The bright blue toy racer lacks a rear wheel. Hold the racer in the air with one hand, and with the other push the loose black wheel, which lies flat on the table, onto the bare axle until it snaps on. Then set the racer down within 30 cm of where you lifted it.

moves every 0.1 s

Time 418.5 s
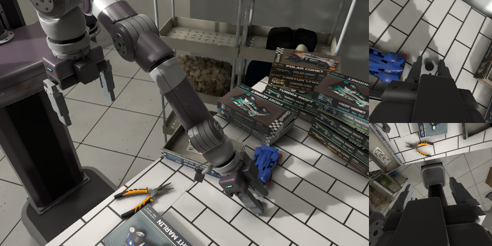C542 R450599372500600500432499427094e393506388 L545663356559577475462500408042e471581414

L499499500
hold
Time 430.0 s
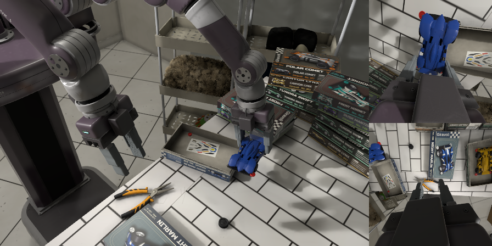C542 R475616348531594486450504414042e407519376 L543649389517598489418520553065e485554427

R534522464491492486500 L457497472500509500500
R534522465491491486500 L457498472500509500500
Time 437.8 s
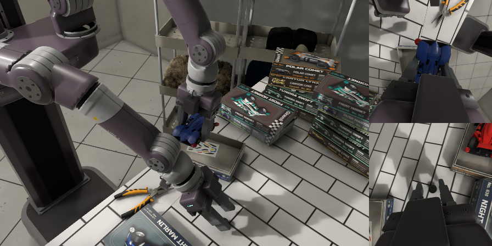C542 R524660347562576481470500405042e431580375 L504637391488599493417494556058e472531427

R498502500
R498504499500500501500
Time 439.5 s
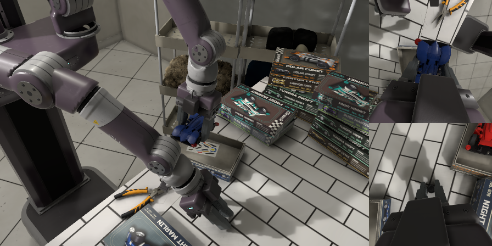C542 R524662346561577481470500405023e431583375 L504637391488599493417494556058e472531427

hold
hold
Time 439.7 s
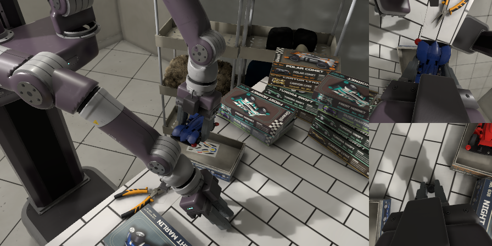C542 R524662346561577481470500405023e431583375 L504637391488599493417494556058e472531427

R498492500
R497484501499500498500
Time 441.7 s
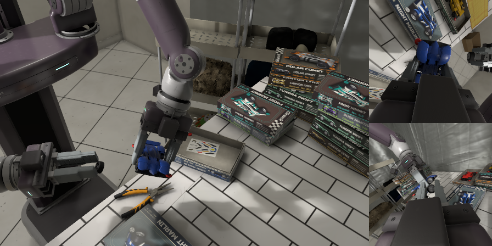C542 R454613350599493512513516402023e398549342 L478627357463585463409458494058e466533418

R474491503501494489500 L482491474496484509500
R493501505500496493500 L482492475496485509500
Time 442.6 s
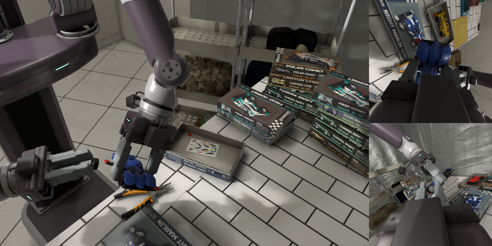C542 R453615352597484517519516403023e397557339 L470624345462578450419445477058e462533416

hold
R500499501
R501499501
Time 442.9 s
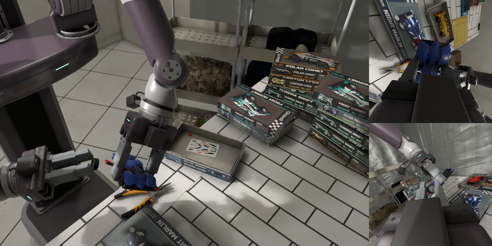C542 R453615352597484517519516403023e397557339 L470624345462578450419445477058e462533416

L500499502
hold
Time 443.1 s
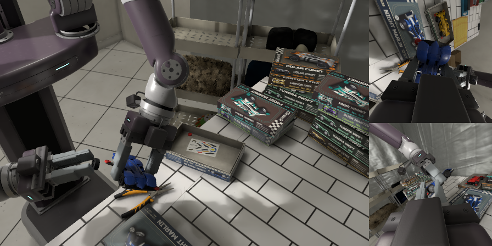C542 R453615352597484517519516403023e397557340 L470624345462578450419445477058e462533416

hold
hold
R506504504
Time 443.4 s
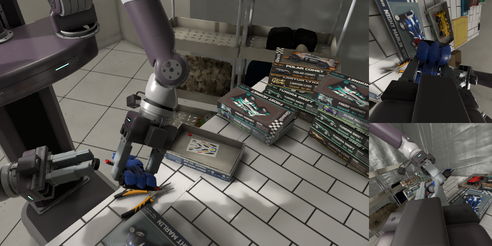C542 R453615352597484517519516403023e397557340 L470624345462578450419445477058e462533416

R513507507500499501500
R513507507
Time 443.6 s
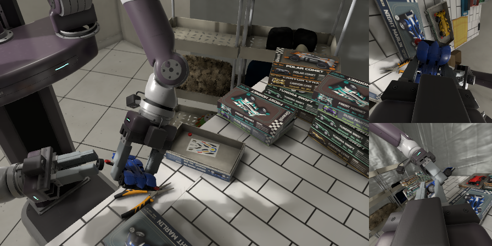C542 R455616353597484517520516403023e400558341 L470624345462578450419445477058e462533416

R509505505
R506503503
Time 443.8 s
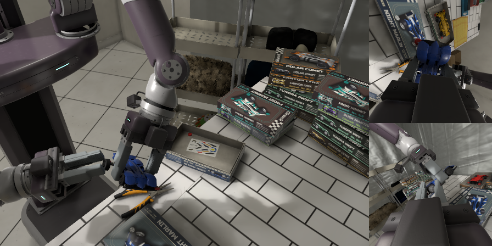C542 R458618354597484518520516403023e402559342 L470624345462578450419445477058e462533416

R504501503
R503500503
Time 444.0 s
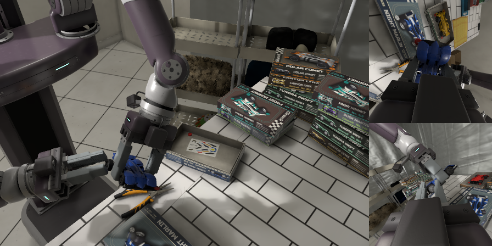C542 R459618354597485518520516403023e403560343 L470624345462578450419445477058e462533416

R503500503
R504501503
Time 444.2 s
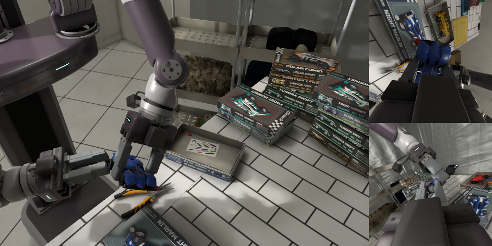C542 R460618355597485518520516403023e403560343 L470624345462578450419445477058e462533416

R504502503500500499500
R504502503500501498500
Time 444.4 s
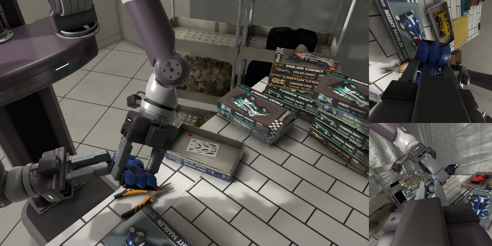C542 R461619355597484518520516403023e404561344 L470624346462578450419446477058e462533416

R505503503499502498500
R506504504499503498500
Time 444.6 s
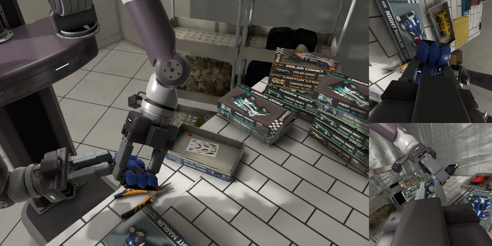C542 R462619355597482516519515403023e405562344 L471625346463578450418447478058e462533416

R506504505499503498500
R508504504499502498500
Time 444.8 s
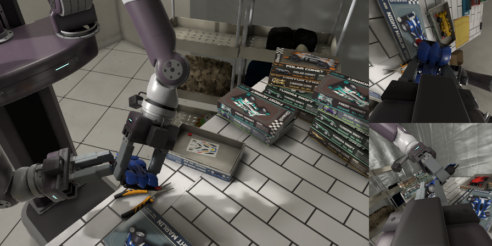C542 R462620356597480514517515403023e406564345 L472625346463578450418448478058e462533416

R509505504499502498500
L493497499
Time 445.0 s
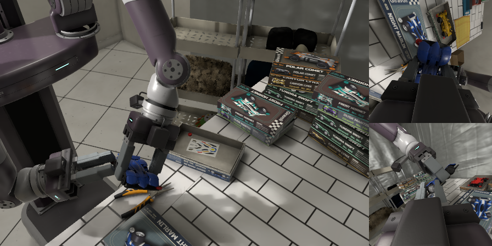C542 R463620356597478513517514402023e408566346 L472625346464579450417448479058e462533416

hold
hold
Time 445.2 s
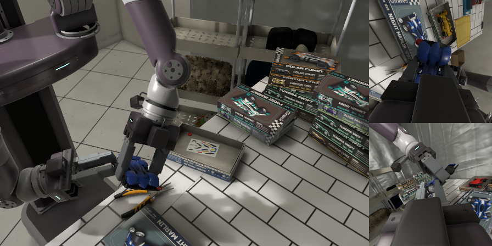C542 R463621356597477512516514402023e408567346 L472625346464579450417449479058e462533416

R502499502500498502500
R499497501500498503500
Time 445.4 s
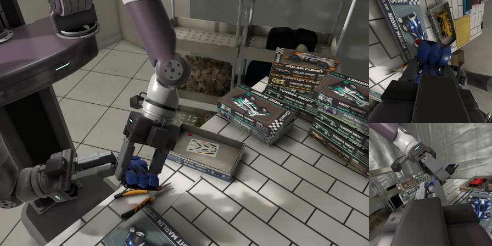C542 R462620356597478513516514402023e407566346 L472625346463579450417448479058e462533416

R496495500500497504500
R495494499
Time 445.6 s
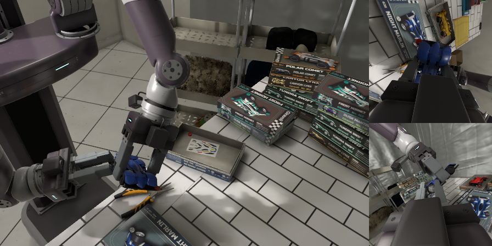C542 R462620356597480514517514402023e406564345 L471625346463578450418447478058e462533416

R497495500501498502500
hold
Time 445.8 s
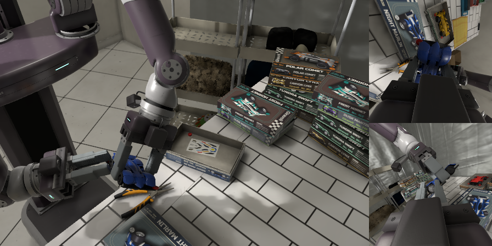C542 R461619355597482515518515403023e405562344 L470624345461578450420445477058e462533416

R499498501
hold
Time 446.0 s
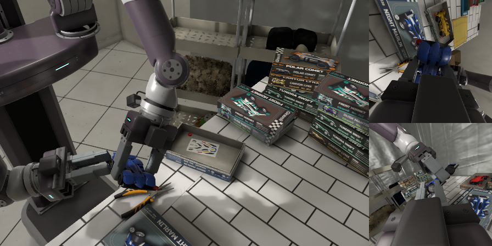C542 R461619355597483515518516403023e405562344 L470624346461577450420445477058e462533416

R499498501500500499510
R499498501500500499504
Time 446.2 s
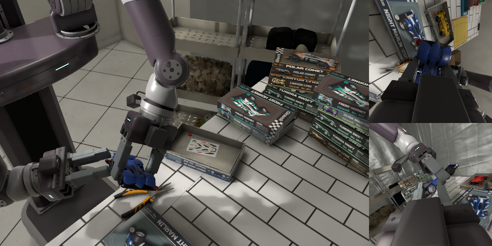C542 R461619355597482515518515403032e405562344 L470624345462578450420445477058e462533416

hold
hold
hold
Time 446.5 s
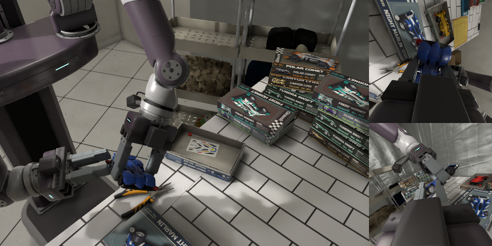C542 R461619355597482515518515403027e405562344 L470624345462578450419445477058e462533416

R496498500
R493495499
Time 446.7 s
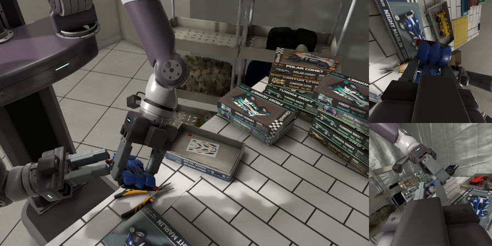C542 R460618355597482515518515403027e404562344 L470624345462578450419445477058e462533416

R488493497
R483492496 L499499501500501500500
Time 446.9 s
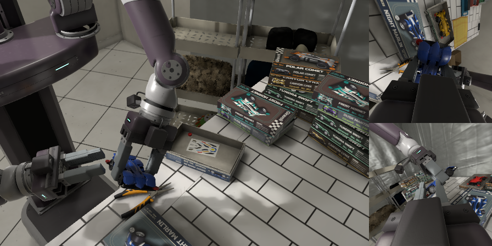C542 R458617354597482515518515403027e402560343 L470624345462578450419445477058e462533416

R473493494 L501501504501503498500
R466495493 L503504508502506496500
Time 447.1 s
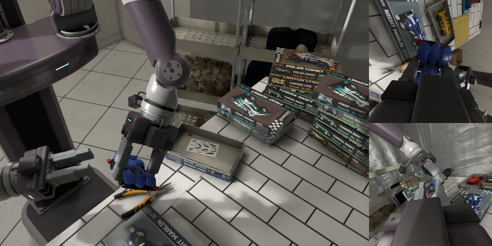C542 R451616353597482515518515403027e398559340 L471625346462579452418447479058e462533415

R462496492 L505507511503511493500
R462497492 L507509514504514492500
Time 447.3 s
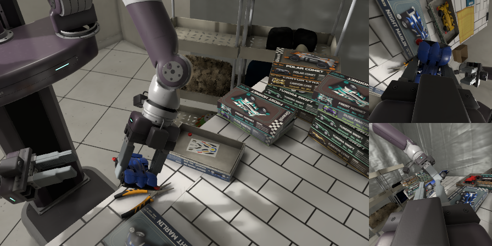C542 R442615351597482515518516403027e390559336 L472627349462582457413452486058e463534415

R468497493 L509510516504515491500
R478498496 L509510516504515491500
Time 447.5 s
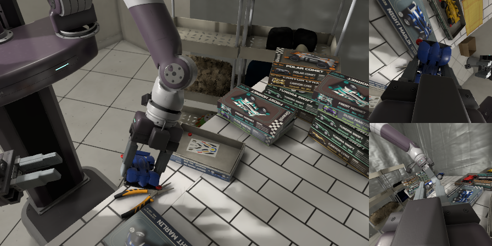C542 R436615349597482515518515403027e383558333 L474629352463585464409458494058e463535415

R488499499 L510510516504516490500
L510510516504516490500
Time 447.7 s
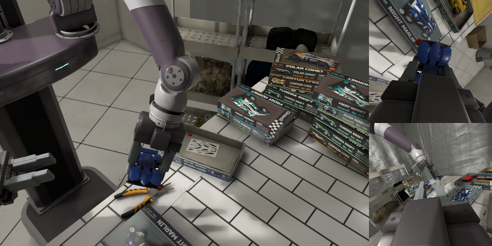C542 R434615349597482515518515403027e380558332 L476632355465589470406465504058e464536415

L511510514504515491500
L511510513504515491500
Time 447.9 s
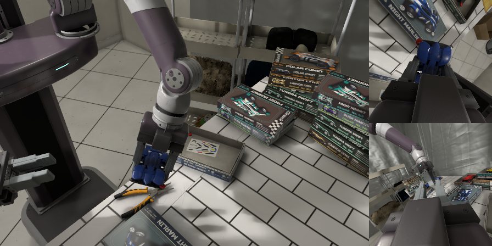C542 R434615349597482515518515403027e380559332 L478633357467591475406469512058e464537414

L512510512504515490500
L514509510504515490500
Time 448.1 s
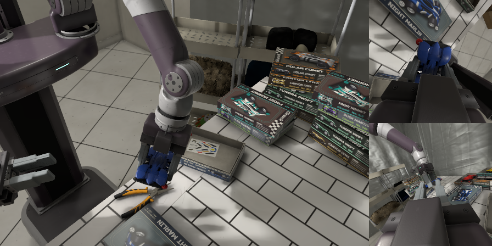C542 R434615349597482515518515403027e380559332 L482636360473595483406477524058e465538413

L515509509505515491500
L516510508505515491500
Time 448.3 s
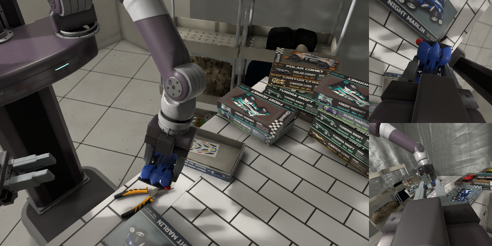C542 R434615349597482515518515403027e380559332 L485639361477597489408482534058e465540412

L517510507504516490500
L517509506504515490500
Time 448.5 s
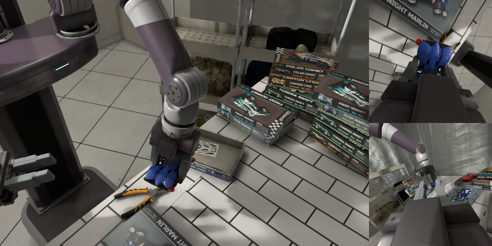C542 R435615349597482515518515403027e380559332 L489641363483598494411488544058e465543411

L518509505504515490500
L519509504504515491500
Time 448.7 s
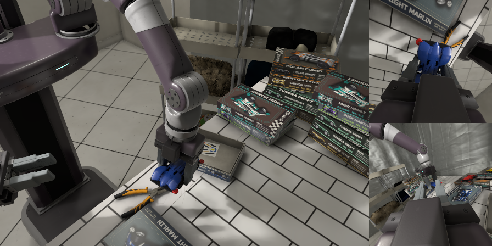C542 R434615349597482515518515403027e380559332 L493643363490599499416492554058e465545410

L519510504504515491500
L518511503503515491500
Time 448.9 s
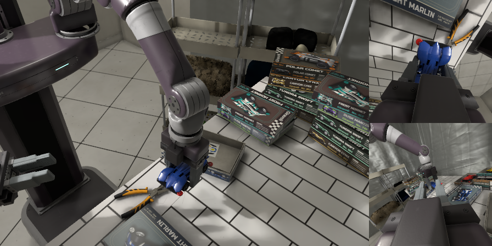C542 R434615349597482515518515403027e380559332 L498645364496600502422496562058e466548409

L515516502502512492500
L512523500502508494500
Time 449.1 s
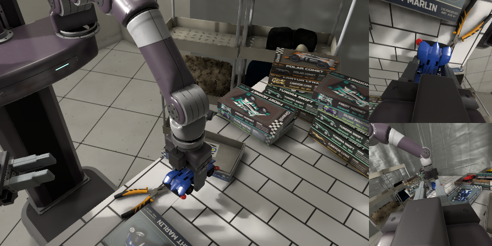C542 R434615349597482515518515403027e380559332 L501649364502600504427498569058e466551408

L508530497
L505534496500501499500
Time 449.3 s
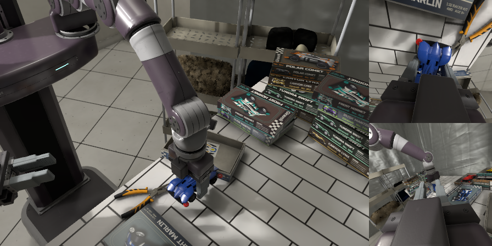C542 R434615349597482515518515403027e380559332 L502656363503600505429499570058e467557406

L504532496
L503524497
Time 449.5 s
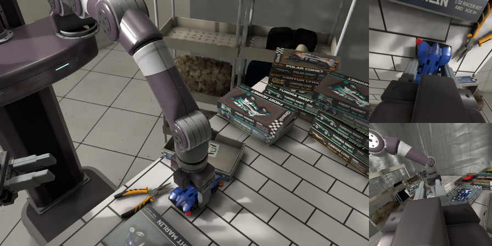C542 R435615349597482515518515403027e380559332 L503663362503600505429499570058e468565405

L501514499
L500507500
